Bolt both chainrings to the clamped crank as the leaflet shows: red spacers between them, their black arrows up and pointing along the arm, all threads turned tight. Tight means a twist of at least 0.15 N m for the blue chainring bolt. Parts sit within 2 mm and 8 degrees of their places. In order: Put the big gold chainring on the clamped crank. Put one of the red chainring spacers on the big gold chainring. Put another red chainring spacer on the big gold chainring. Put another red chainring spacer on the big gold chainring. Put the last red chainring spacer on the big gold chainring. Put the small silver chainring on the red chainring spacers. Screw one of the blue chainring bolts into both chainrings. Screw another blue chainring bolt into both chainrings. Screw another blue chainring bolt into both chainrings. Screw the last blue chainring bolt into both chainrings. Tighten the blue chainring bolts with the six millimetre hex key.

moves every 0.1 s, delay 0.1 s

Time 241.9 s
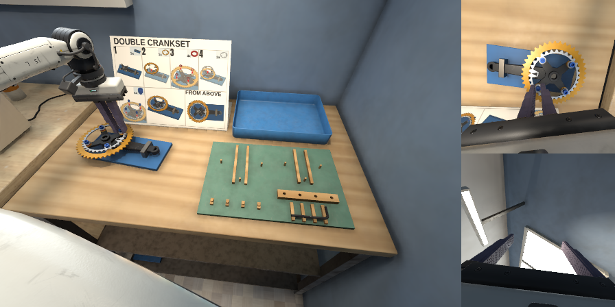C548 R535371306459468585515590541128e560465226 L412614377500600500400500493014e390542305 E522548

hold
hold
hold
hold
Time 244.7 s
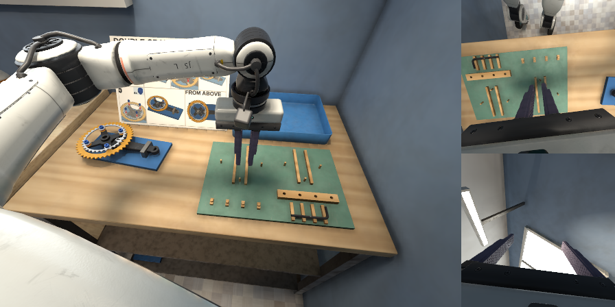C548 R535371306459468585515590541128e560465226 L514602332499600500400499505019e437540328 E522548

L547499480
L547499480500501499500
L547500480
L547500480500501499500
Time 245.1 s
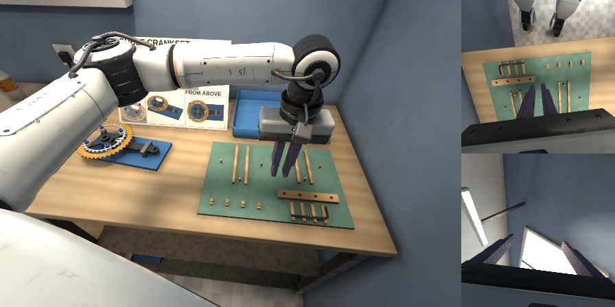C548 R535371306459468585515590541128e560465226 L535602323500600500400500506016e458540327 E522548

L546500480
L545501480500501499500
L542505482501502499497
L537511485
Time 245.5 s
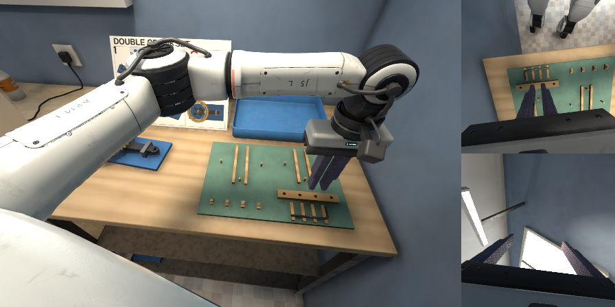C548 R535371306459468585515590541128e560465226 L556603314500600500400500508016e479540320 E522548

L525520490
L513526495
L505524498500501499500
L501518499
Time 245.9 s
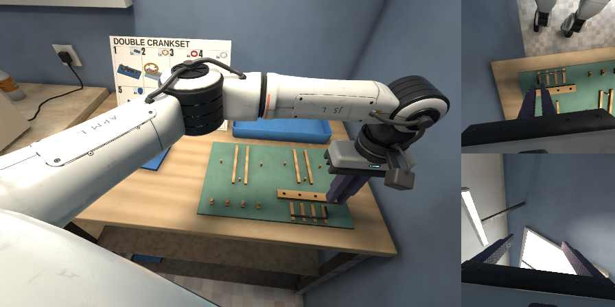C548 R535371306459468585515590541128e559465226 L565612310500600500400500509013e490543314 E522548

L500511501
L500506501
L500503500
hold
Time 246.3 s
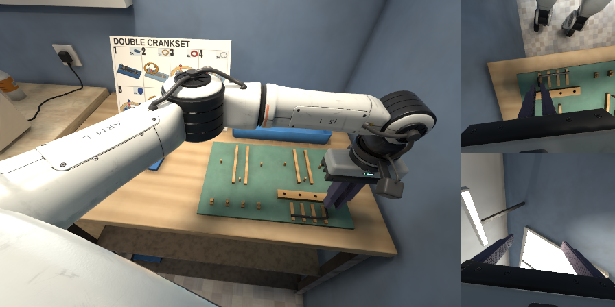C548 R535371306459468585515590541128e560465226 L565616310501600500400501509013e490546313 E522548

hold
L498506499
L497512498500500501500
L498512498
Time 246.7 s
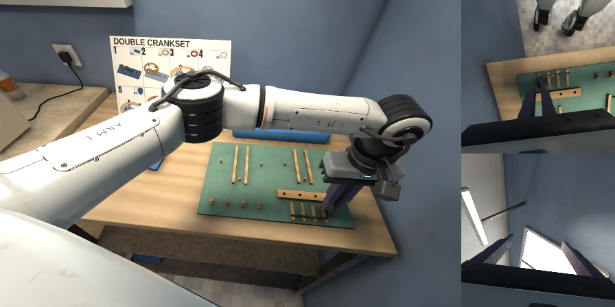C548 R535371306459468585515590541128e560465226 L565618310500600500400500509013e490547314 E522548

L500509498
L500509499
L500508500
L500505501
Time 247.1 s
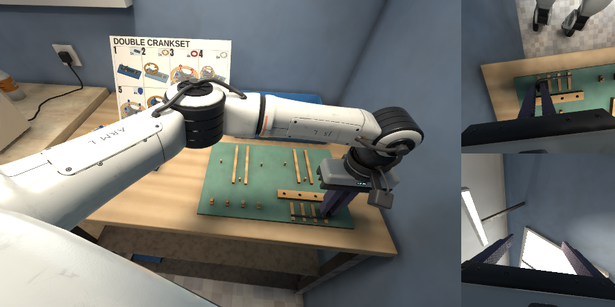C548 R535371306459468585515590541128e560465226 L565623309500600500400500509013e490549313 E522548

hold
L500501500
L500500500500500500497
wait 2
L500500500
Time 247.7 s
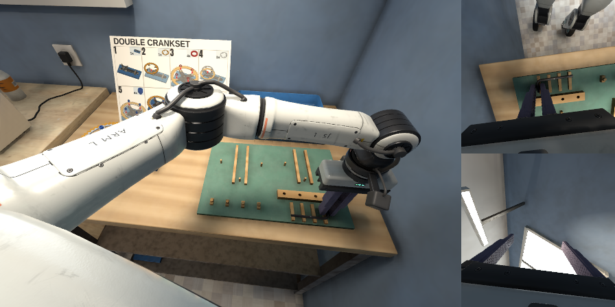C548 R535371306459468585515590541128e560465226 L565624310500600500400500509013e490550313 E522548

L500500500500500500497
hold
L500500500500500500497
hold
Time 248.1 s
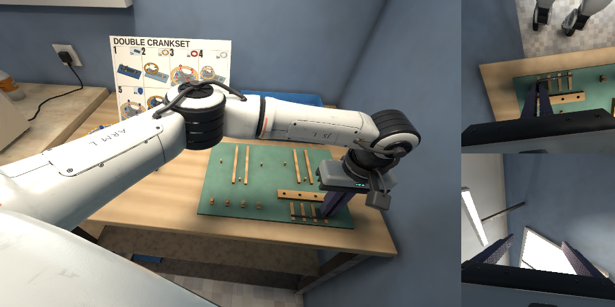C548 R535371306459468585515590541128e560465226 L565623310500600500400500509006e490550313 E522548

hold
L501494500499500497509
L502487500499500494500
L503483500499500492500
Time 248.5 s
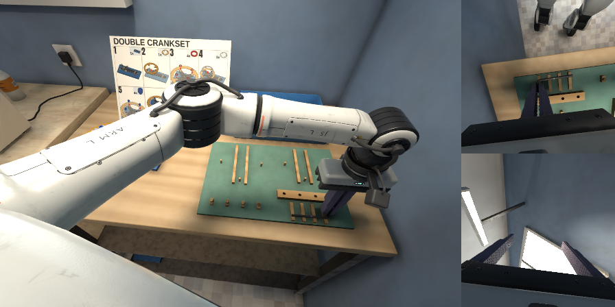C548 R535371306459468585515590541128e559465226 L565622310503600500400503509005e489550314 E522548

L503482500499500491509
L501482500499500490509
L499483501499500489500
L496485501498500489509
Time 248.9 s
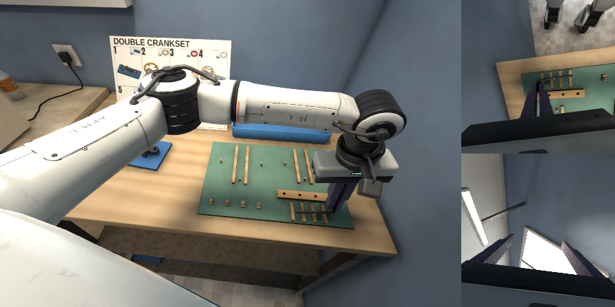C548 R535371306459468585515590541128e560465226 L566614310518598499402518509006e481548319 E522548

L493487500498500490500
L491491500499500491500
L490495501499500492500
L492497501499500494500
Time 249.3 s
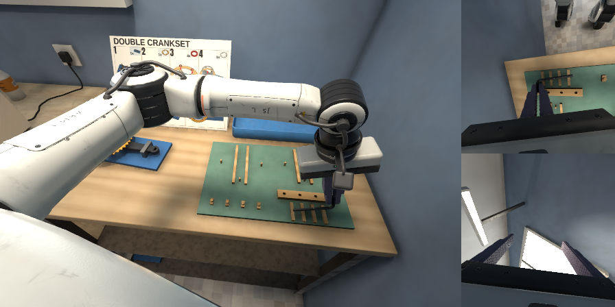C548 R535371306459468585515590541128e560465226 L562609310533594497406533509006e468548324 E522548

L494498500499500497500
L497499500
hold
hold
